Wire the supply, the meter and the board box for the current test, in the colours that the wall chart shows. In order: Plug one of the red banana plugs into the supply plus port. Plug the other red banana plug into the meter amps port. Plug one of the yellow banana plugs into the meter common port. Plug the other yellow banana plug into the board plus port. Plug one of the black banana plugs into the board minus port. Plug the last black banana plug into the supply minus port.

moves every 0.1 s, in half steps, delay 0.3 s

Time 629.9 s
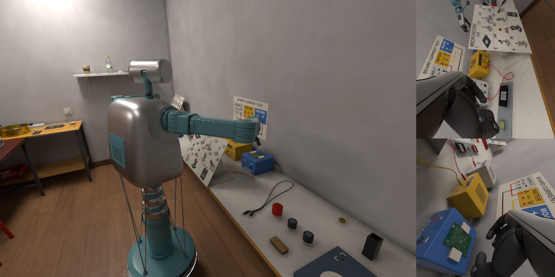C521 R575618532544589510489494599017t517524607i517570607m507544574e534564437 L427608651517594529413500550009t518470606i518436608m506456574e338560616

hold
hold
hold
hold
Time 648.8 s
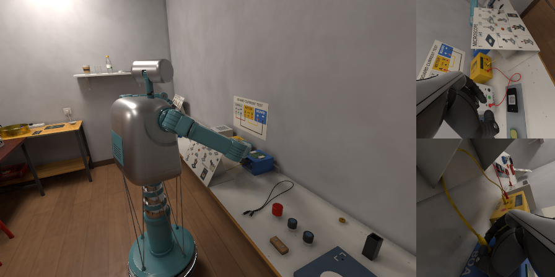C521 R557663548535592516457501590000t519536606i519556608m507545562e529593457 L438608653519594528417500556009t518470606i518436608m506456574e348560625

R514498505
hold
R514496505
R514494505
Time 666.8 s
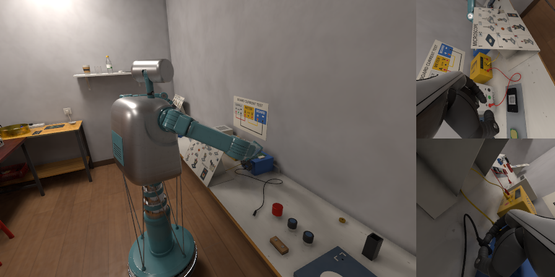C521 R559661529517598507462500592001t518534606i519557608m507545563e530586447 L439608654519594528417500556009t518470606i518436608m506456574e348560625

R503498505501502496500
R506500507
R505504505
R505504505
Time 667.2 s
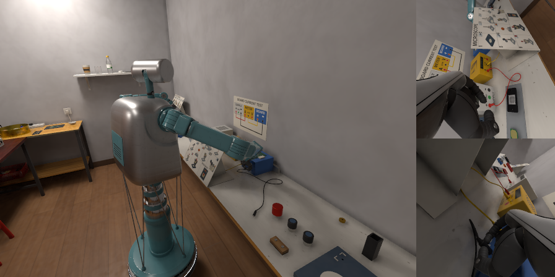C521 R559661529517598507463500593001t518534606i519557608m507545563e530586447 L439608654519594528417500556009t518470606i518436608m506456574e348560625

R503504505
R503502505
R503502503
R507500503
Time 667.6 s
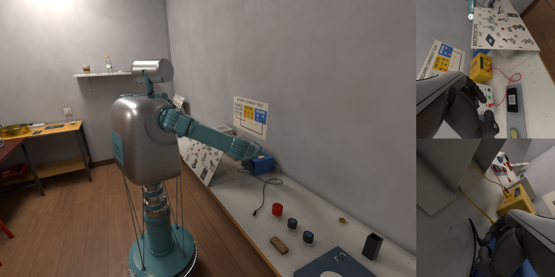C521 R560662530519598507463500593001t518534606i519557608m507545563e530586448 L439608654519594528417500556009t518470606i518436608m506456574e348560625

R507500503
R507498503
Rt500504498
Rt500505498i501495497
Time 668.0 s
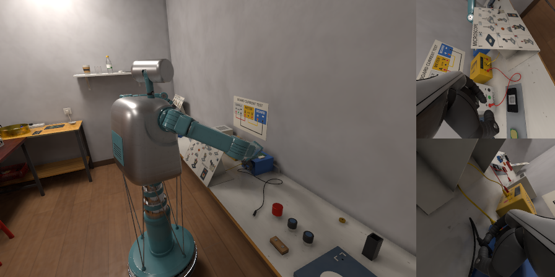C521 R561662531519598507463500593001t518534606i519557608m507545563e530587450 L439608654519594528417500556009t518470606i518436608m506456574e348560625

Rt500506497i501494496
Rt500507497i501493496
R502500501503498493500t500508496i501492495
R504500501507494484500
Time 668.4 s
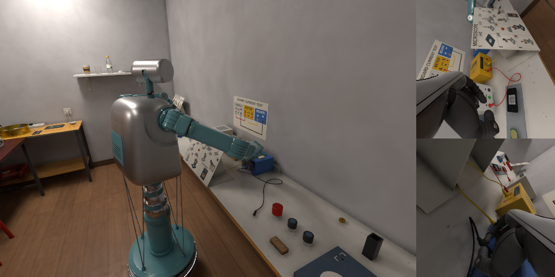C521 R561662531519598507463500593001t518534606i519557608m507545563e531587450 L438608654519594528417500556009t518470606i518436608m506456574e348560625

R504500499509490479500
R504498501511490477500i502491495
R506498501508492482500
R507498503503496493500
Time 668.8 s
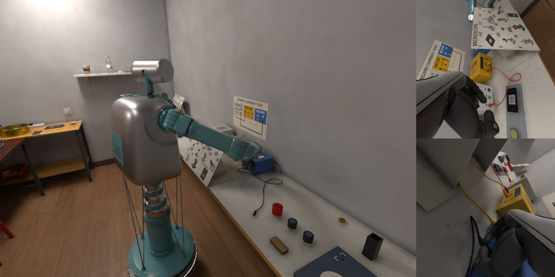C521 R561662531522597509462500592001t518535606i519556608m507545563e530587449 L438608654519594528417500556009t518470606i518436608m506456574e348560625

R507498503500498502500
R505498503500500502500
R505498503
hold
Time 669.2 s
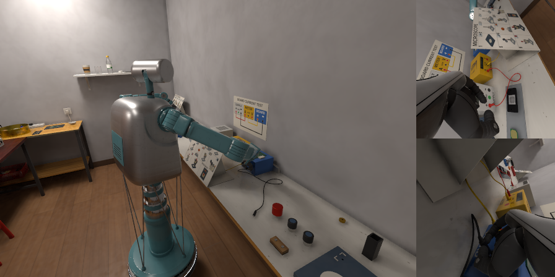C521 R562662531533593516456501590001t518535606i519556608m507545563e529587446 L438608653519594528417500556009t518470606i518436608m506456574e348560625

hold
R505498503t500513493i502487492
R507498503t501517490i503484489
R509498504t501518490i503483489
R514498505
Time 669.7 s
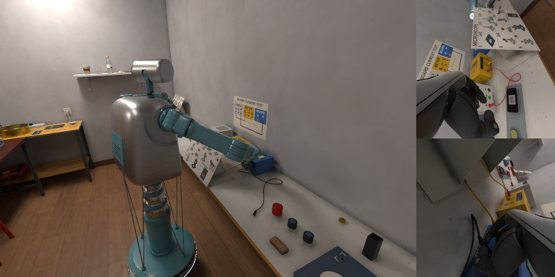C521 R562662531532593515456500590001t519535606i519556608m507545563e529588446 L438608654519594528417500556009t518470606i518436608m506456574e348560625

R515496505
R517494504i504483488
R517494504
R517492502
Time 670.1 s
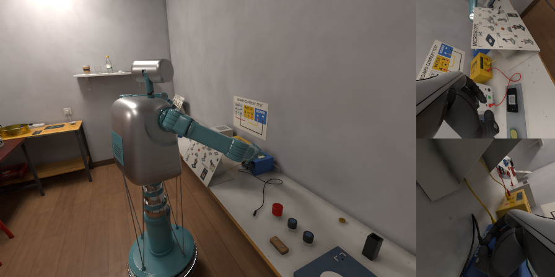C521 R562663532532594516455500590000t519535606i519556608m507545563e529588447 L438608654519594528417500556009t518470606i518436608m506456574e348560625

R517492502
hold
R515494505
R517496504
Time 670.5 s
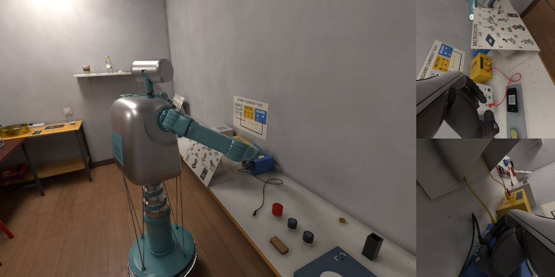C521 R563662532531594515455500589000t519536606i519556608m507545563e529588448 L438608654519594528417500556009t518470606i518436608m506456574e348560625

R516496507
R516496507
R516494507
hold
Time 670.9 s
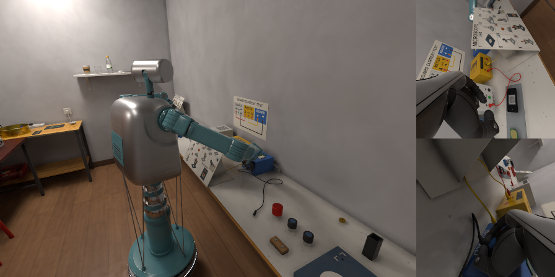C521 R564663532531594515455500589000t519536606i519556608m507545563e529589448 L438608653519594528417500556009t518470606i518436608m506456574e348560625

R518492506t499516491
R517492504
R509494502
R500496500
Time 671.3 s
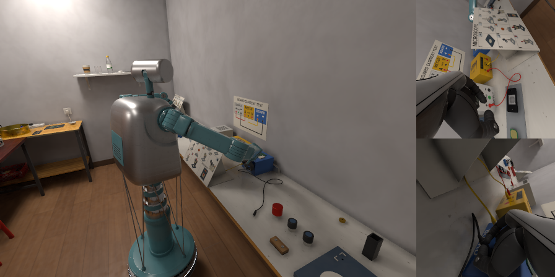C521 R564663532531594515455500589000t520536606i519556608m507545563e529589448 L438608653519594528417500556009t518470606i518436608m506456574e348560625

R496496499
R492498500
R492498500
hold
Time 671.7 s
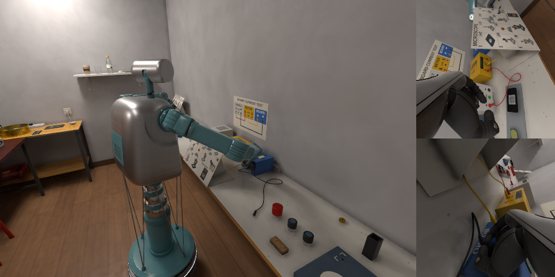C521 R564662532532593516456500590000t519536606i518556608m507545563e529589448 L439608654519594528417500556009t518470606i518436608m506456574e348560626

hold
R500498502
R505498505
R508498506
R510496506
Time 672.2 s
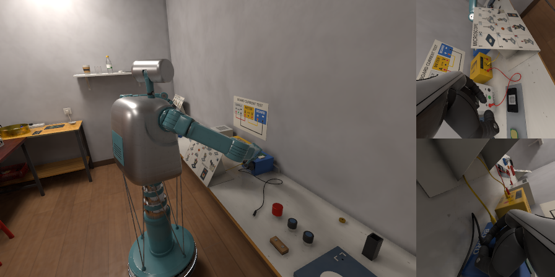C521 R564662532532593516456500590000t518536606i518556608m507545563e529588447 L439608654519594528417500556009t518470606i518436608m506456574e348560625

R505496505
R503496503
R500496502
Re504492499
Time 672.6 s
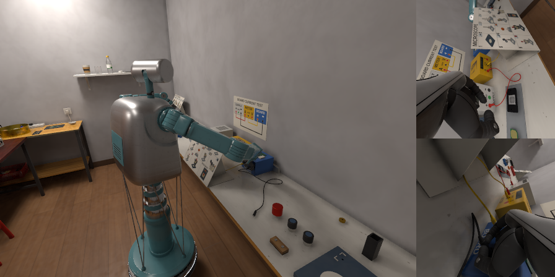C521 R564663532532594515456500590000t518536606i519556608m507545563e529589448 L438608653519594528417500556009t518470606i518436608m506456574e348560625

R500496502
hold
hold
R498492500t500509496i502490494
